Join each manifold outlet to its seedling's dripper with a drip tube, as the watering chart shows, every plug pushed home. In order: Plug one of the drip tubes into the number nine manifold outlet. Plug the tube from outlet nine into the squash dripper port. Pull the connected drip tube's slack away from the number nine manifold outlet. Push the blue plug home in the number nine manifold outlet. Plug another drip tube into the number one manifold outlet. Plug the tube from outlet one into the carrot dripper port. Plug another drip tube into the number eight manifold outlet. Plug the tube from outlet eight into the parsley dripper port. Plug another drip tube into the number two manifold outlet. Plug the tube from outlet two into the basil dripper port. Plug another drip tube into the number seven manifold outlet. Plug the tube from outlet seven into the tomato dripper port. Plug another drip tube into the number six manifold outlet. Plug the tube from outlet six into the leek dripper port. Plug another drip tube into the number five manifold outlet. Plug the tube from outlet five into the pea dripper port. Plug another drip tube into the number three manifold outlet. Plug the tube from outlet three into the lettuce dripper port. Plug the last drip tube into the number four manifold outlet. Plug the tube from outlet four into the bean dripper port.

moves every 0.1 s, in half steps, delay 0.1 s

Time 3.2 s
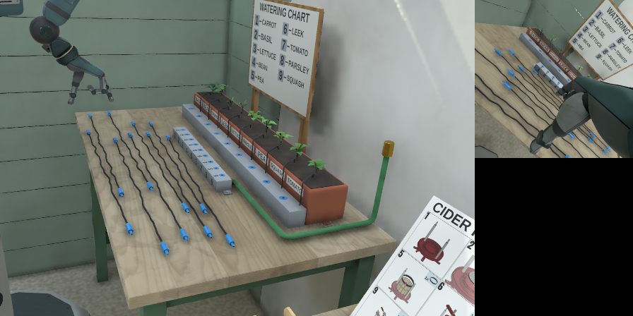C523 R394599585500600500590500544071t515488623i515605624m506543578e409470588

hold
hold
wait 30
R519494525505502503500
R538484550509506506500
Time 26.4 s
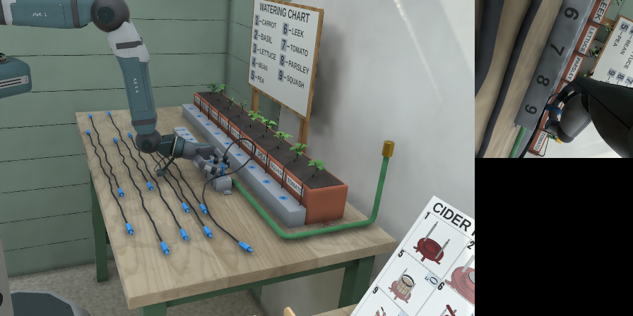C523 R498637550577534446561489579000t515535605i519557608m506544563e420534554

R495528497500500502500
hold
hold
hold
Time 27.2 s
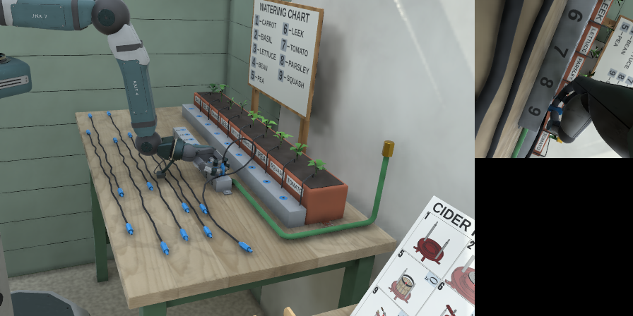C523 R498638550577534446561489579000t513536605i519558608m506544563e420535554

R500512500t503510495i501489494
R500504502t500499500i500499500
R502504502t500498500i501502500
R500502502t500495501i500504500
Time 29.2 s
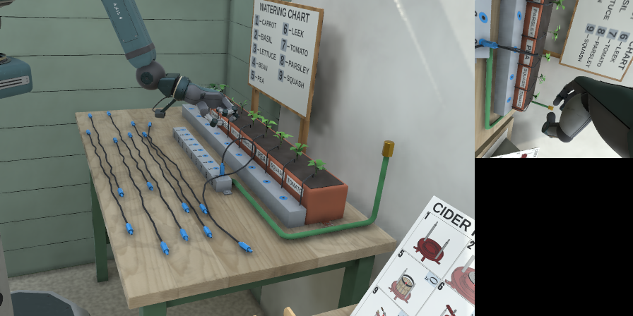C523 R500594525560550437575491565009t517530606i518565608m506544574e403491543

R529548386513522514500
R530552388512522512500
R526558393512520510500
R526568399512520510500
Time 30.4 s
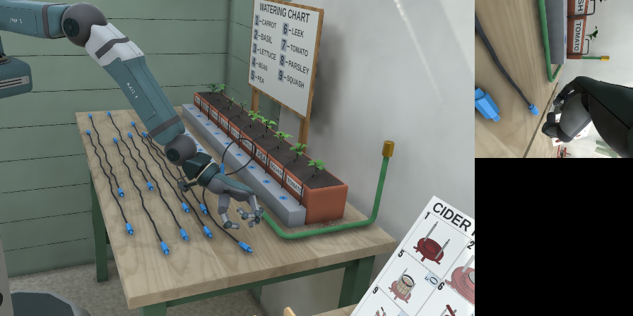C523 R511639473527570434594497535009t517530606i518565608m506544574e414539519

R502520498
R500508500
hold
hold
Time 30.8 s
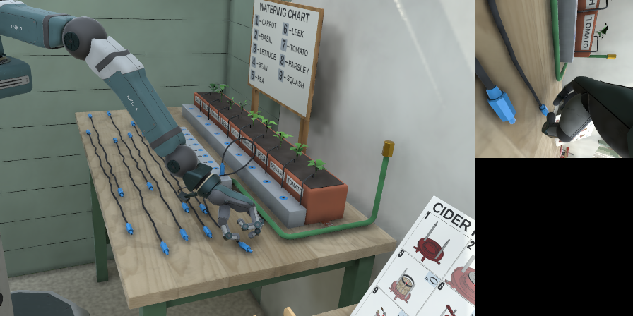C523 R512644472527570434594497535009t517530606i518565608m506544574e414544518

hold
hold
R499520496500500500500
R498536492
R498534492
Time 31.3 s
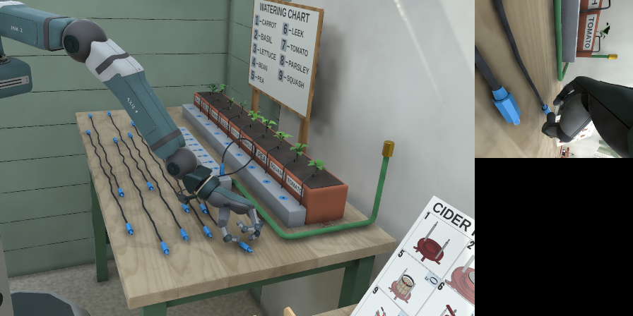C523 R511647472527570434594497534009t517530606i518565608m506544574e413546518

R499522496500500498500
R500510500
hold
Rt501499501
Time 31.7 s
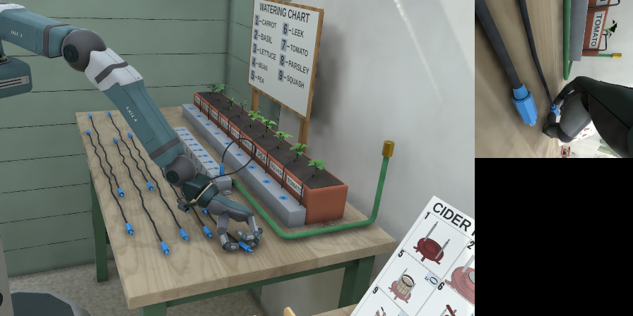C523 R512650471527569433594496534009t517530606i517565608m506544574e413551518

hold
Rt501504501i501495500
R500506500
Ri501495500
Rt501503500i501495500
Rt501498500i500499500
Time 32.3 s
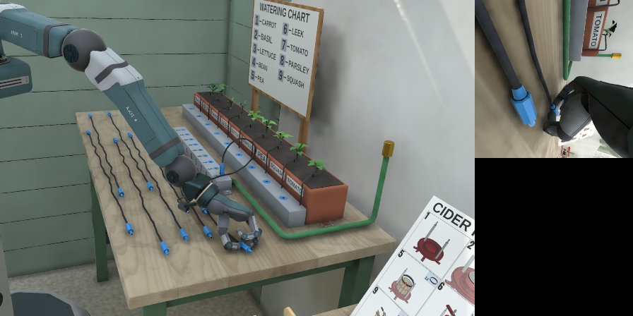C523 R512650471527569433594496534005t517533606i518561608m506544574e413551518

Rt501500499i500497498m500500499
Rt501504497i501494496m500500497
Rt501507497i501492496
Rm500500497
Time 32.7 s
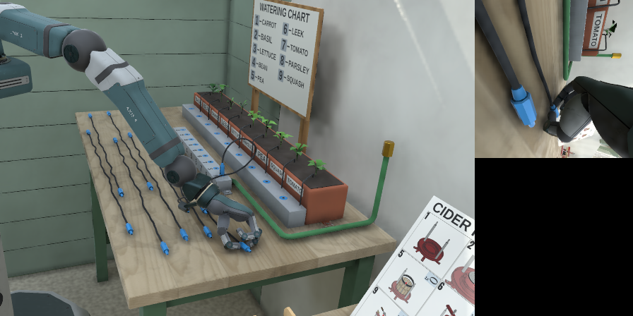C523 R512650471527569433594496534004t517533605i518560607m506544573e413551518

Rt501507498i501492497m500500497
Rm500500497
Rm500500497
Ri502491496m500500497
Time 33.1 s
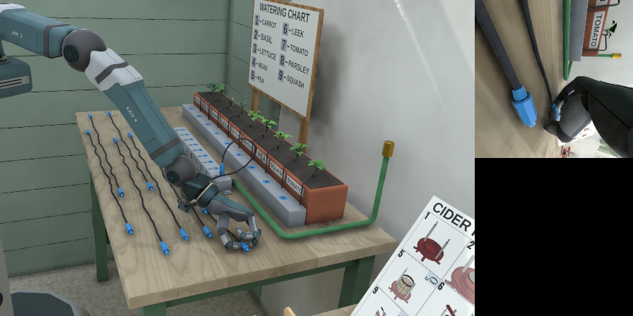C523 R512650471527569433594496534002t517535605i518559607m506544569e413551518

hold
R500504500t501509497i502490495m500500497
R498494502t501510496i502488494m500500497
R497480505t501510495
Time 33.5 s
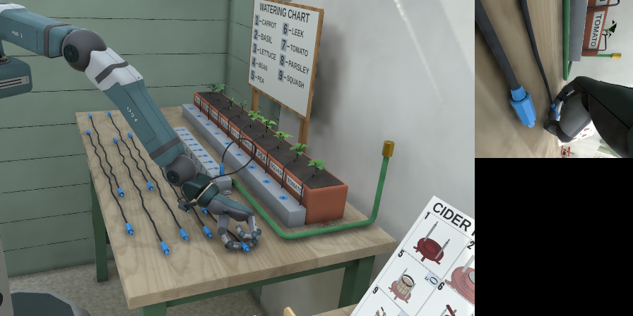C523 R512650471527569433594496534001t518535605i519559608m507544565e413551518

R498456509502502500500t501509496i502489494m500501498
R498436513509504496500t500505498i501493496
R504418522522512490500m500501499
R508408533534520485500t501506498i501492496
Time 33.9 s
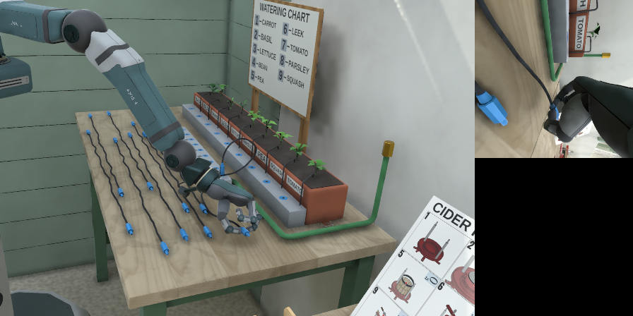C523 R511638474527572436595492531002t517535606i519558608m507545563e414540518

R511404539544526483500t501508497i501491495
R514404540549528480500t501509496i502490494
R514410542551530480500t501510495i502489493
R515418544551528480500t501511494i502488492
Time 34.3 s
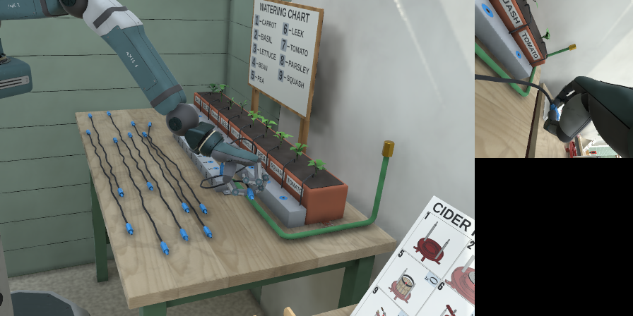C523 R514618483528586457596472507002t518535606i519558608m507545563e412521522

R515430546551528480500t501509496i501489493
R514442550553528480500t501505498i501493496
R515454556553526482500
R515466558553526482500i501493496
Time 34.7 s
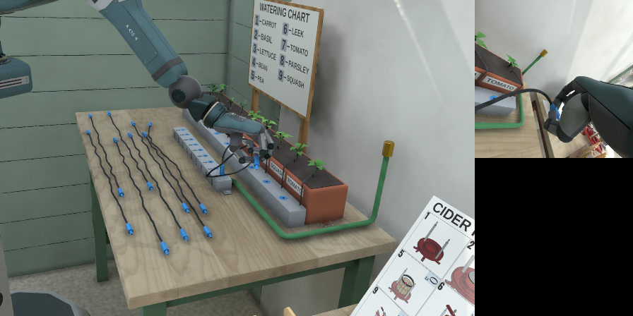C523 R517603494536592486588461474002t517535605i519558608m507545563e409509526

R516476562553524482500t500504499i500494497
R519484568554524484500t501506498i501493495
R517494570556522483500t501505498i501493496
R516504574556522483500t501507497i502492495
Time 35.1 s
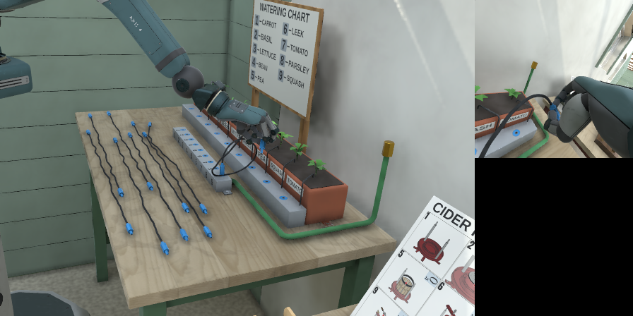C523 R522598509548586515576467444002t517534606i519558608m507545563e409505531

R517514576556522485500t501508497i501491495
R519524578557520487500t501509496i502490494
R519544580557520487500t501510496i502489493
R518568574551516490500t502511495i503488492
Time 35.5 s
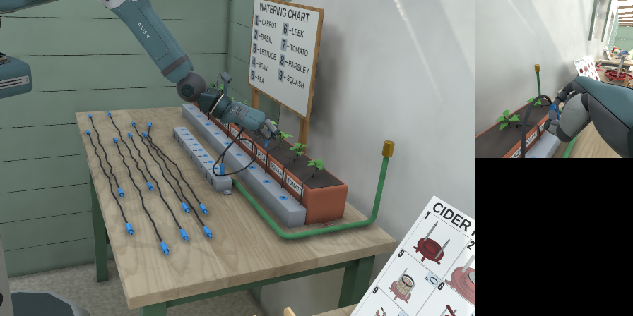C523 R526601527561568539562488423002t517534606i518558608m507545563e412508536

R514590554535510493500
R509600535518504497500t501509496i501489493
R503590518t502509496i497489493
R500574510t502510496i497488493
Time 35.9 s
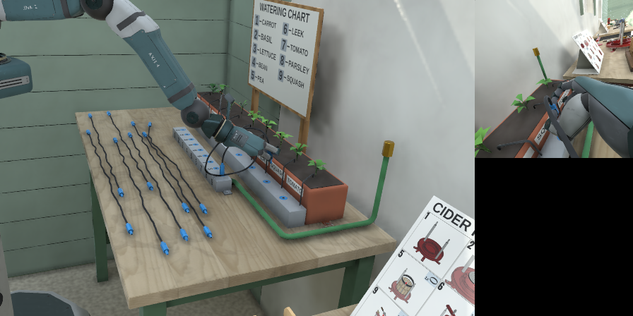C523 R529619538567556549557504418001t516535605i522558608m507545563e418524541

R499554506t503508497i501489494
R500536502500500500500t501505499i501493496
R500518500t502504499i501494496
Rt501504499
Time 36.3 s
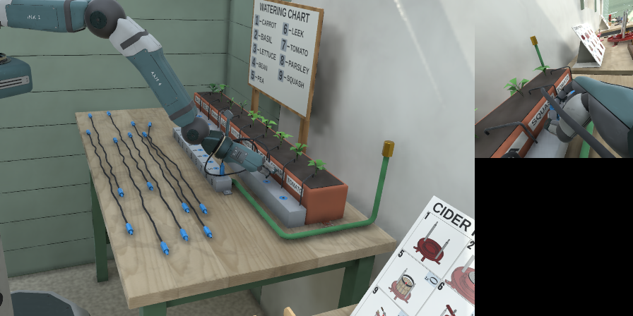C523 R529629539566556550557504418002t517534606i519558608m507545563e419535542

hold
hold
R502506500
R504510499
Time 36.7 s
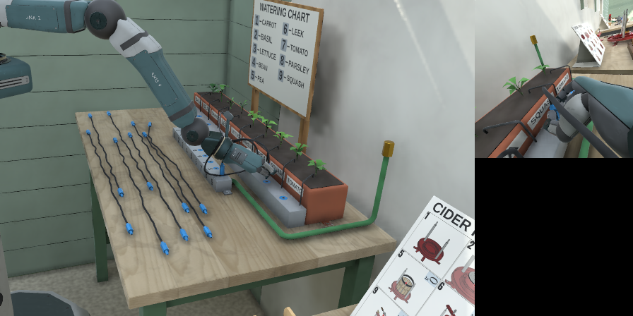C523 R529629539566556550557504418002t518534606i519558608m507545563e419535542

R504512499
R500514498
R498512498
R498508500498500498500
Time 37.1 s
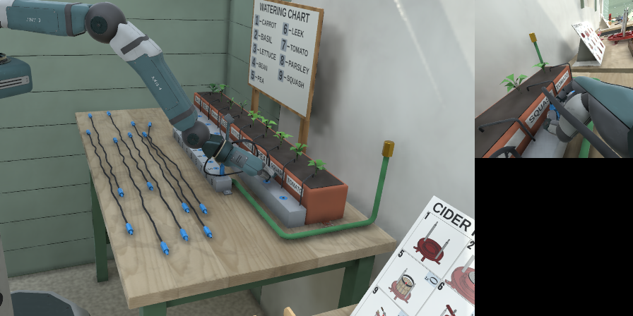C523 R529632539566556550557504418002t518534606i519558608m507545563e419538542

R498508500
R498510500498500498500t500505498i501493496
Rt500507497i501492495
R500508500500500500500t500508497i501491495
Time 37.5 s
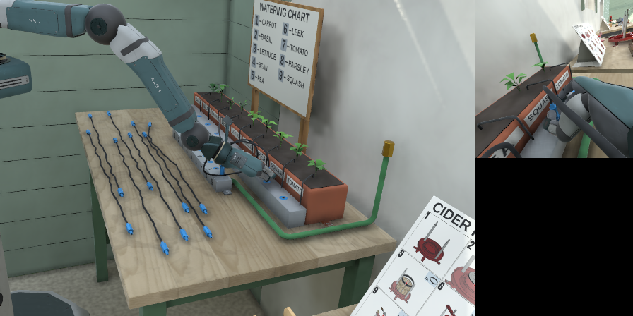C523 R529632539567556549558502419002t518534606i519558608m507545563e419539542

Rt501509497i502490494
Rt501510496i503489493
Rt501514494i503486491
R500506502t501520489i503480486
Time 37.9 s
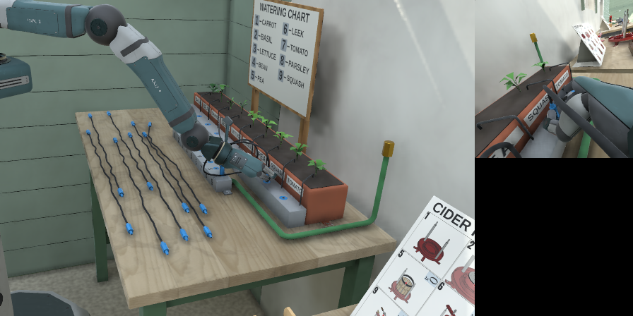C523 R529633539567556549558502419002t519534606i522557608m507545563e419539542

R502506502498500502500t501521488i501480486
R498512502i503479485
R494520503t503521488
R494524501
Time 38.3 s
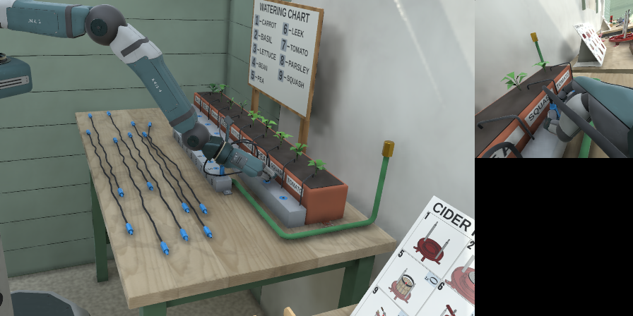C523 R530633539566556549558502419001t518535606i519558608m507545563e420539542

R492526502500500502500
R490530502
R490534502
hold
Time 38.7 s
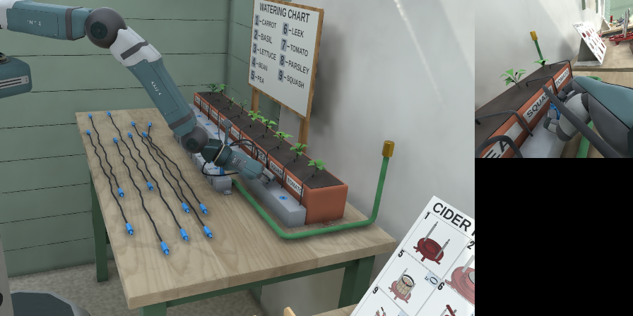C523 R529635539567556549558502419001t519536605i519558608m507545563e420541542

hold
R496514501t501516491i502483489
R500504502t501506497i501494497
R500502502t500499500i500501500
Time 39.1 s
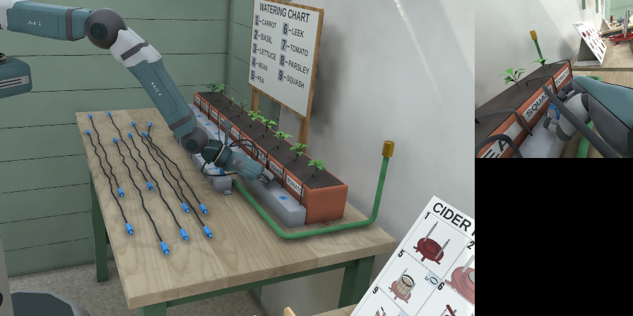C523 R529635539566557549558503419001t518536605i520558608m507545563e420541542

R500500500t500497500i499503500
R495488495t500495501i499505500
R488472490498500500500
R481450485490498500500
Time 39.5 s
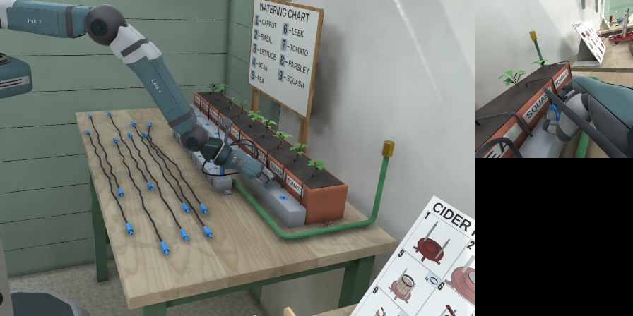C523 R528633539566557549558503419007t518532606i519562608m507545563e419539542

R479436486480492502500i499502500m500499505
R484430491462482505500m500499506
R491428498449474508500t499500500m500500506
R496430501442468507500m500500506
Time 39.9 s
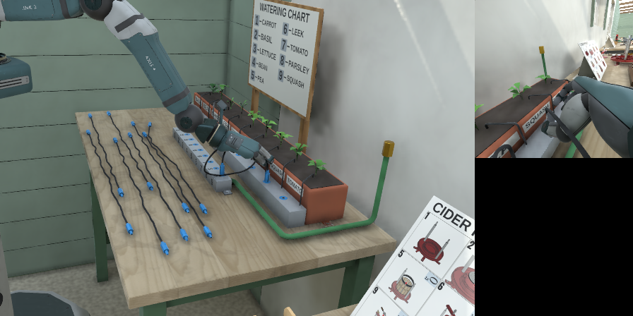C523 R524617535559571540568484428009t518530606i518564608m507544568e416520540

R498436502440468507500m500500505
R501442504442468507500t500499500m500499504
R499444506443466509500m500500503
R495446505441466509500
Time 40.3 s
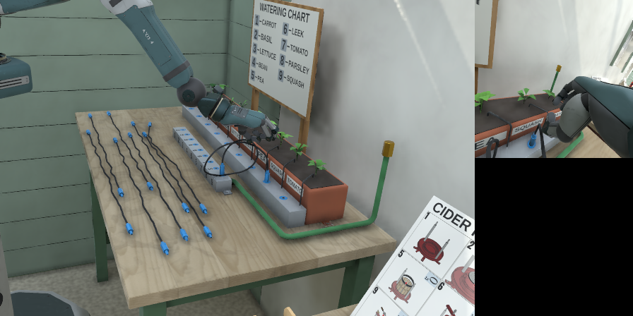C523 R523606535548585521582465455009t517530606i518565608m507544573e414511541

R490448502440466507500
R481456497443466509500
R468464490441468513500
R442482474442468515500
